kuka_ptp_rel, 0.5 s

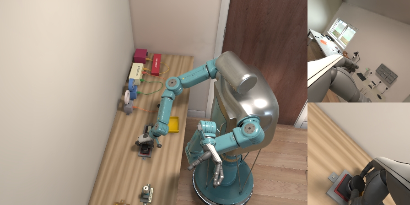R joints 79 4 -98 69 38 -77 97, 579 -16 46, 0 1 -100, 94 -34 0, 21, tips 17 22 107, 17 71 108, 6 45 63. L joints 68 -2 9 129 103 90 -109, 394 482 561, 74 66 -16, 66 -75 -4, 96, tips 15 12 123, 21 -106 124, 4 -106 125. Torso joints 317. Base. Camera 634 1013 1691, -8 -64 -77, -98 17 -4

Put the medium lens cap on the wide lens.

R: PTP_REL {A1 -0.60, A2 -0.49, A3 -0.14, A4 -1.02, A5 -0.43, A6 0.58, A7 0.01}
R: GRIP(5.8)
